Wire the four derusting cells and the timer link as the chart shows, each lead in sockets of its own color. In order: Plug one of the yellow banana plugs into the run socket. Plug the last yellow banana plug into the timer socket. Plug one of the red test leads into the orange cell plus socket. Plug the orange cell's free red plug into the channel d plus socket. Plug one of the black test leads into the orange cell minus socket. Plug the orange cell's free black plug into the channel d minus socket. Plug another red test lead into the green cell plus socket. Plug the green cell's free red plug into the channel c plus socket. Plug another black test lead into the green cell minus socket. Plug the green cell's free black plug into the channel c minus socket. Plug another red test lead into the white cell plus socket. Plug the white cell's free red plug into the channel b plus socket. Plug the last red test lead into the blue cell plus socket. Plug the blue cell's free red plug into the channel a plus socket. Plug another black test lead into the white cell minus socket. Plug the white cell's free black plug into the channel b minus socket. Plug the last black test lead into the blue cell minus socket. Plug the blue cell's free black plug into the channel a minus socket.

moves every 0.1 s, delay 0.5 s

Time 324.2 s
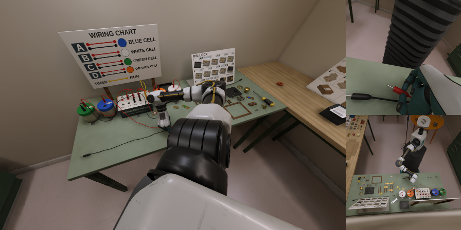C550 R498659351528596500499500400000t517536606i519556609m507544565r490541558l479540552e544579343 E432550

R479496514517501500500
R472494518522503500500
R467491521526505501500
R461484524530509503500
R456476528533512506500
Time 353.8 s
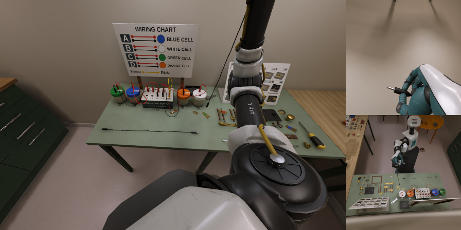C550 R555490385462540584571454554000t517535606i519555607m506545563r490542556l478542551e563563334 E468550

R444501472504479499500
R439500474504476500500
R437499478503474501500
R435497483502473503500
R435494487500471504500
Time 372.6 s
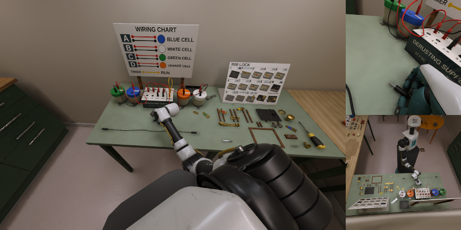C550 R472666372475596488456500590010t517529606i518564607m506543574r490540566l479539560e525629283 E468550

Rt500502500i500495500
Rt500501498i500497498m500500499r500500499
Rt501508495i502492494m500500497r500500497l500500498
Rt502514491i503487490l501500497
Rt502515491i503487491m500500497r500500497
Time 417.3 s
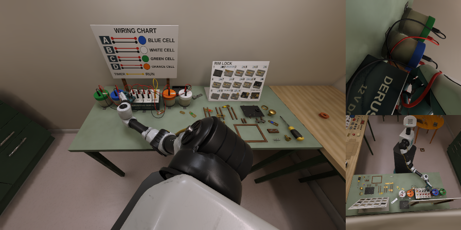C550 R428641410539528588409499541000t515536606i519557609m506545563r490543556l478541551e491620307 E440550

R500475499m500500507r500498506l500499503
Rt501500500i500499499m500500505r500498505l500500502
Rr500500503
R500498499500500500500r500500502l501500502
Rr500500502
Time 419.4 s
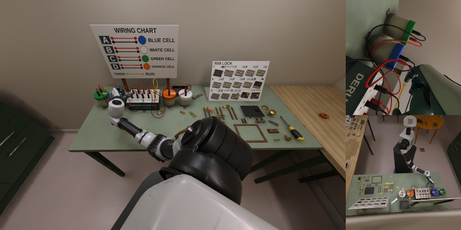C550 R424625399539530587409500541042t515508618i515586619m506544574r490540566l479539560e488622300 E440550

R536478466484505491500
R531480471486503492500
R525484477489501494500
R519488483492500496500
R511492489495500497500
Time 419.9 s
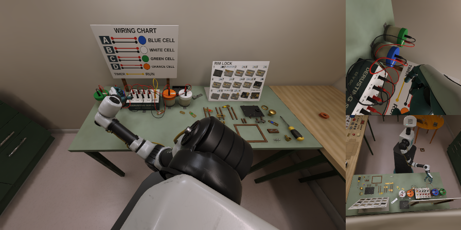C550 R433615380543547577411507545042t515508618i515586619m506544574r490540566l479539560e487625290 E440550

hold
hold
hold
hold
hold
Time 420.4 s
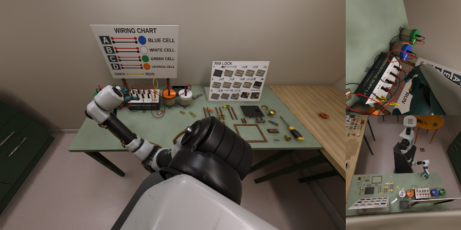C550 R447607367551557565414526544042t515508618i515586619m506544574r490540566l479539560e484624289 E440550

hold
hold
hold
hold
hold
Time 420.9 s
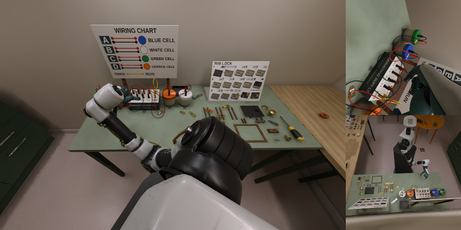C550 R449607366552557564415529544042t515508618i515586619m506544574r490540566l479539560e483624289 E440550

hold
hold
hold
hold
hold
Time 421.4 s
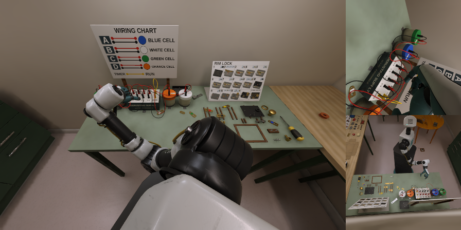C550 R449607366552557564415529544042t515508618i515586619m506544574r490540566l479539560e483624289 E440550

done
